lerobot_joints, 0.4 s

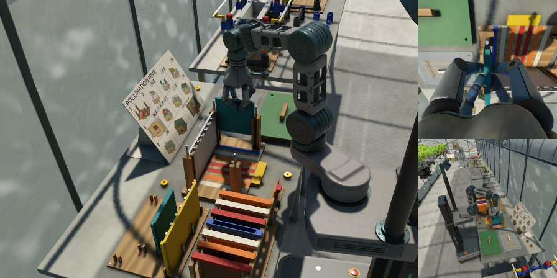R joints 44 -9 -2 113 0 69 -72, 430 -290 195, 0 0 -100, 80 60 0, 17, tips 0 -18 156, 18 0 156, 0 18 156, -18 0 156. Torso joints 586. Base. Camera 231 975 1061, 19 -76 -62, -98 -19 -7
{"j1.pos": 43.9, "j2.pos": -8.8, "j3.pos": -2.3, "j4.pos": 113.1, "j5.pos": -0.2, "j6.pos": 69.2, "j7.pos": -71.6, "grip.pos": 11, "thumb_x.pos": 0.0, "thumb_y.pos": -18.1, "thumb_z.pos": 155.7, "index_x.pos": 18.4, "index_y.pos": 0.0, "index_z.pos": 156.3, "middle_x.pos": 0.0, "middle_y.pos": 18.3, "middle_z.pos": 156.0, "ring_x.pos": -18.2, "ring_y.pos": 0.0, "ring_z.pos": 156.0, "t1.pos": 585.5, "forward.pos": 0.0, "left.pos": 0.0, "turn_left.pos": 0.0}

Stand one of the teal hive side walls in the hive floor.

{"j1.pos": 44.1, "j2.pos": -9.0, "j3.pos": 1.4, "j4.pos": 120.4, "j5.pos": 0.1, "j6.pos": 58.2, "j7.pos": -71.8, "grip.pos": 3, "thumb_x.pos": 0.0, "thumb_y.pos": -15.7, "thumb_z.pos": 154.3, "index_x.pos": 13.4, "index_y.pos": -0.5, "index_z.pos": 153.3, "middle_x.pos": 0.0, "middle_y.pos": 13.3, "middle_z.pos": 153.1, "ring_x.pos": -13.2, "ring_y.pos": -0.5, "ring_z.pos": 153.5, "t1.pos": 585.6, "forward.pos": 0.0, "left.pos": 0.0, "turn_left.pos": 0.0}
